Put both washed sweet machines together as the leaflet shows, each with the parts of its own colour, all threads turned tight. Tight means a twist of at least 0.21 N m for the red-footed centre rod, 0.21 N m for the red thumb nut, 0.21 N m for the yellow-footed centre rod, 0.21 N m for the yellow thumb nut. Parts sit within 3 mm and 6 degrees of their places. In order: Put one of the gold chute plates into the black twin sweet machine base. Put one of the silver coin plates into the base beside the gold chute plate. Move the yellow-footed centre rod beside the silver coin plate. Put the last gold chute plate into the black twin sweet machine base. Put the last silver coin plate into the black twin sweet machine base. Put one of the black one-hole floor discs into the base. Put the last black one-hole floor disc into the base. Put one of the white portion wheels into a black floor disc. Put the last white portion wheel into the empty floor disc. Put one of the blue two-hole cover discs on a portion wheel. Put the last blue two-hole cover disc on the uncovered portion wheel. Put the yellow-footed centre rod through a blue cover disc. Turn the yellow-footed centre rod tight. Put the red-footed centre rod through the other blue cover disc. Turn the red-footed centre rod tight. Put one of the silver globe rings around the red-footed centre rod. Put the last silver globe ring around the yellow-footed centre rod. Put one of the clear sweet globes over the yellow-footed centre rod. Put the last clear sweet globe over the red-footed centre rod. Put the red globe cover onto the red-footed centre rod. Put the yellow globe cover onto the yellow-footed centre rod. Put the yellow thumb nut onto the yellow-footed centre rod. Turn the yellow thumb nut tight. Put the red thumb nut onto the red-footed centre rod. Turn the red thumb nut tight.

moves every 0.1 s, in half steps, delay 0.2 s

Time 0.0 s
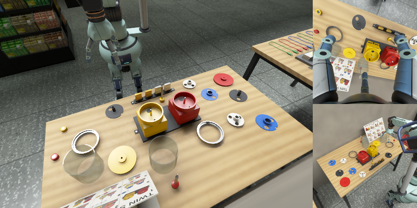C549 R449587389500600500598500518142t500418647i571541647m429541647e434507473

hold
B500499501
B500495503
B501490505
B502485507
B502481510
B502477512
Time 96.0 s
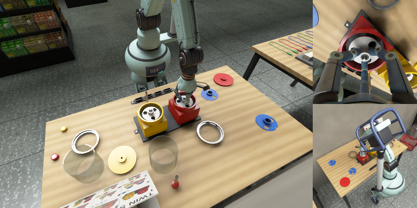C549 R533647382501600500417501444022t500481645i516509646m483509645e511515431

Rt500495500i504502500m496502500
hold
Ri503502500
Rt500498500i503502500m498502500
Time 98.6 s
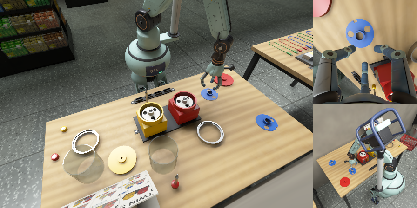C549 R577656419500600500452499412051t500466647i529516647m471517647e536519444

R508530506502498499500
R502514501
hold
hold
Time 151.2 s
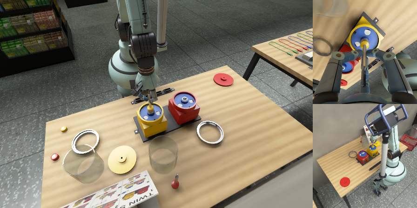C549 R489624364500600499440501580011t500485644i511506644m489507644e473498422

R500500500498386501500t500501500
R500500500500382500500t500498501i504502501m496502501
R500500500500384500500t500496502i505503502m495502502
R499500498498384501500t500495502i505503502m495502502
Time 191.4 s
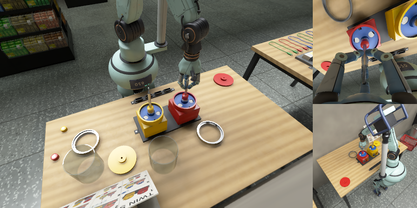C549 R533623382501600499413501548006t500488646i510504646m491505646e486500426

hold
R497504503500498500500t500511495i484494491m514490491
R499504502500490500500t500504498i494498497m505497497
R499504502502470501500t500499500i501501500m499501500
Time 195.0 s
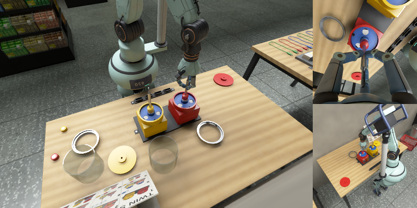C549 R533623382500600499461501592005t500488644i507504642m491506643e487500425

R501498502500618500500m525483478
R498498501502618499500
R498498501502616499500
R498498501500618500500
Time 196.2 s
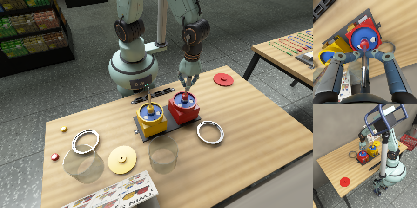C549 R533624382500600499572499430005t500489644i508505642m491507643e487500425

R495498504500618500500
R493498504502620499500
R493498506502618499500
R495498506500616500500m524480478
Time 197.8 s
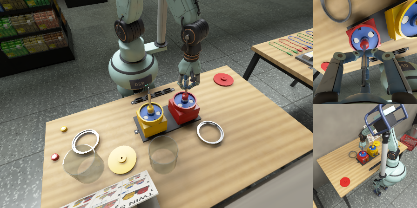C549 R533624382501600499413501549005t500488644i510502642m493507643e487500425

R499498502500490500500t500501500i499500500m501500500
R501498502501468502500t500498500i502501500m498501500
R501500502501442502500t500496500i503502500m497502500
R501500502500414500500i503502499m497502499
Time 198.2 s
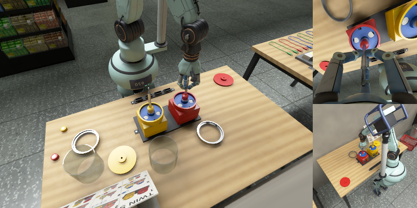C549 R533624382501600499411501546007t500487645i510502643m493507643e487500425

R501500502500394500500i502501500
R500500500500384500500m498501500
R500500500500382500500
R500500500500384500500
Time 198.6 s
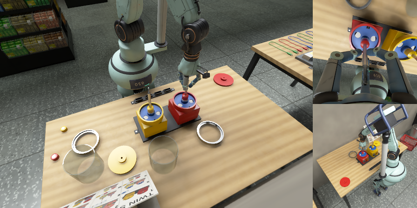C549 R533623383500600499403500477015t500483645i515505643m489509643e487500425

R500500500500384500500
R500500500500384500500
R500500500500382500500i499499499
R500500500501382502500
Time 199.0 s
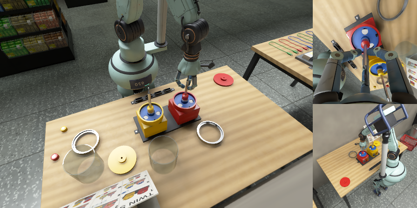C549 R533623383500600499456499410016t500483645i515505643m489510643e487500425

R500500500501384502500
R500500500500382500500
R500500500500386500500t500499500i501501501m498501501
R500500500500386500500
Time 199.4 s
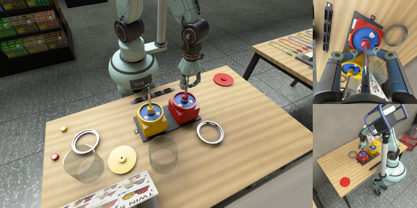C549 R533623383500600499543499410015t500483645i514505643m489510643e487500425

R500500500500382500500
R500500500500382500500
R500500500500384500500t500501502i500503503m498499503
R500500500500384500500t500503499i495501499m502496499
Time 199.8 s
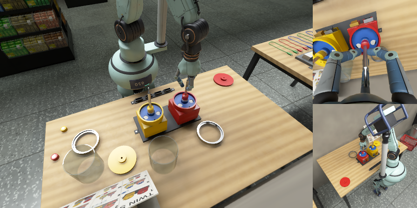C549 R533623383500600499597499475018t500482645i515505643m487510644e487500425

R500500500498382501500t500501501i500503502m499498502
R500500500498382501500t500507497i490496496m509494496
R500500500501382502500t500515492i482489488m519489488
R500500500501384502500t500518490i477487484m523487484
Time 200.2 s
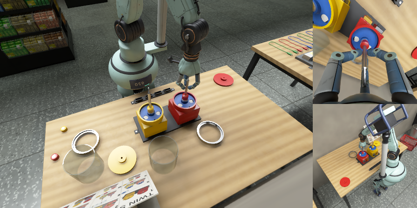C549 R533623383501600499580500559016t500484645i513508645m486508645e487500425

R498500501500382500500t500498502i502501502m502500500
R500498500500384500500t500509496i490493494m515493491
R501500502500386500500t500520488i478487483m527486479
R501502502500404500500t500524484i474484477m532485474
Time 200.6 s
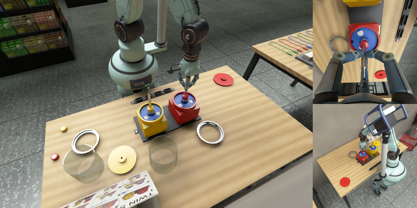C549 R532623383500600499506500600008t500487644i508505643m488505645e487500425

R501500502500434500500t500524484m530486475
R501500502500488500500m530486476
R501500502500540500500i475484478
R501500504500584500500
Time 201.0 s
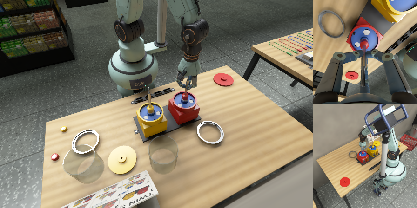C549 R532624382500600499449501586005t500488644i507505642m490504644e487500425

R501500502500608500500
R501500502500618500500
R499500502500618500500m526483477
R498500501500618500500
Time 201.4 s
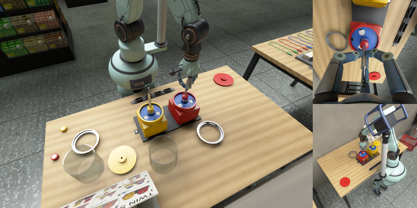C549 R533624383500600499511501599005t500488644i508503643m492506643e487500425

R498500501500618500500
R496500501500618500500
R496500501502616499500i473487477m526481476
R496500501502618499500
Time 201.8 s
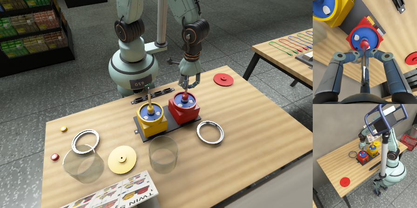C549 R533624383500600499584501554005t500488644i508503643m491507644e487500425

R496500501500618500500
R496500501500618500500
R494500502500616500500
R495500504500620500500
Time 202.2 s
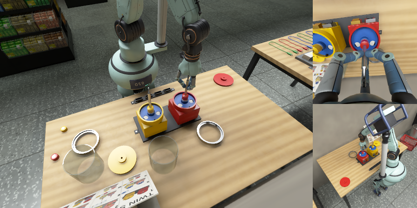C549 R533624382500600499598500478005t500489644i508504643m491507644e487500425

R495500504500618500500i472486476m525479476
R495500504502618499500
R495500504502616499500
R495500504500618500500
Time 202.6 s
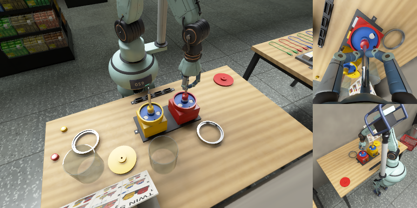C549 R533624382500600499535499406005t500489643i509504643m492507644e487500425

R495500506500618500500
R495500506500618500500i471486476m524478477
R495500506500618500500
R495500506500618500500
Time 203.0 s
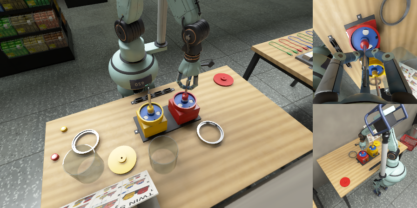C549 R533624382500600499450500413005t500489643i509504643m492507644e487500425

R495500506500620500500
R497500505500618500500
R498500507500614500500
R497500505500596500500t501523484i471488476m523478477
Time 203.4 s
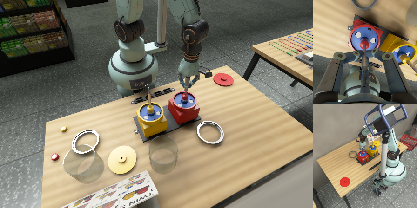C549 R533624382500600499401500485005t500488644i509504643m492506644e487500425

R499500504502572499500
R499500504500540500500
R499500504500514500500
hold
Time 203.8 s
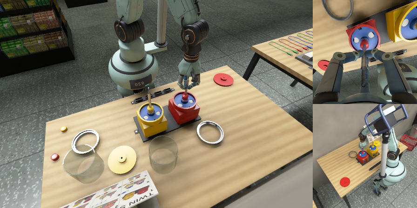C549 R533624382500600499412501547005t500488644i509503643m491506643e487500425

hold
R499500504500496500500t500513493i484494490m513489491
R501500504500488500500t500500501i499500500m501500500
R501500504501468502500t500498500i502501500m498501500
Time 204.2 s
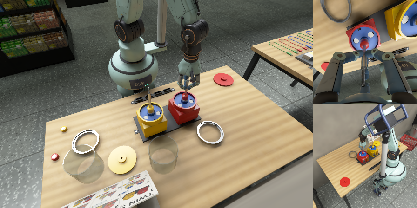C549 R533624382500600499413501549005t500488644i509503642m491505643e487500425

R501500504501444502500t500496500i503502500m497502500
R501502502500414500500t500497499i503502500m496502500
R500500500500392500500
R500500500500384500500m498501500
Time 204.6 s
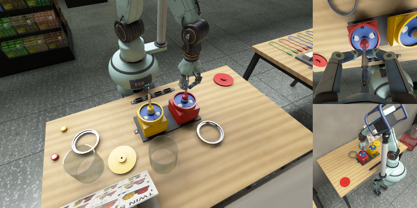C549 R533624383500600499402500520012t500484645i512505643m489507644e487500425

R500500500500382500500i500500499
R500500500500382500500
R500500500500384500500i499499499
R500500500500384500500
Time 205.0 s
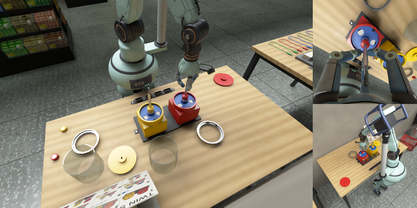C549 R533624383500600499422500437016t500483644i514507643m487508644e487500425

R500500500500384500500
R500500500500382500500i499498499
R500500500500384500500
R500500500501384502500
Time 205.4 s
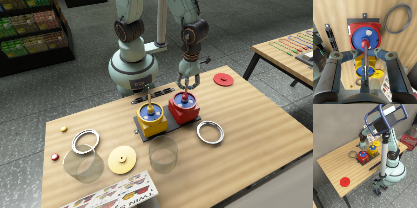C549 R533624383500600499488499401016t500483644i514507643m487508644e487500425

R500500500501384502500i499499500
R500500500500382500500
R500500500500384500500t500499500i502502501m498501500
R500500500500382500500t500497502i504504503m496502502
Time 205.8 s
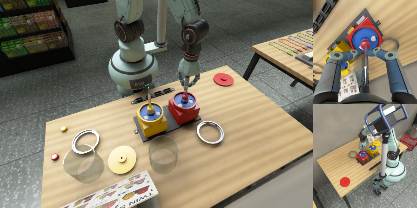C549 R533624383500600499576500436015t500483644i513505643m487508644e487500425

R500500500500384500500t500500503i502503504m499500503
R500500500500382500500m500500502
R500500500500384500500t500502499i497499499m504498499
R500500500498382501500t500511495i486492493m514492493
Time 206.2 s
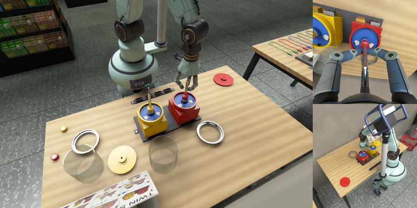C549 R533624383500600499598500519021t500481647i516509646m484509646e487500425

R500500500498384501500t500501500i500501500m500500501
R501500502500382500500t500498502
R499500502501382502500t500500501i500500501m503499499
R498500501500382500500t500514493i482490490m519489488
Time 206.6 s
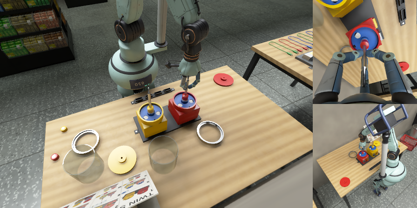C549 R533624383500600499548501588011t500486645i511506644m487507646e487500425

R500500500500386500500t500525484i470482476m531482475
R500500500500406500500t500527482i471483475m531482473
R502498499500434500500i475484477
R502498501500488500500
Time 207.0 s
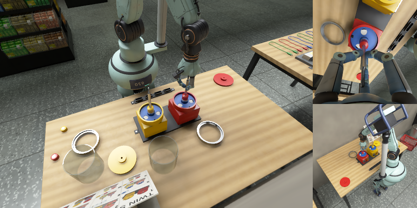C549 R532624383500600500465500594005t500487645i506505643m491505644e487500425

R502498501500542500500
R501498502500584500500
R501498502500608500500m527481474
R501498502500616500500
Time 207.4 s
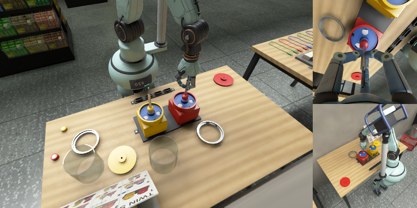C549 R532624383500600500469500595004t500487645i507503643m493507644e487500425

R500498500500620500500
R500498500500616500500i473486477m526479475
R498498499500618500500
R498498499500618500500
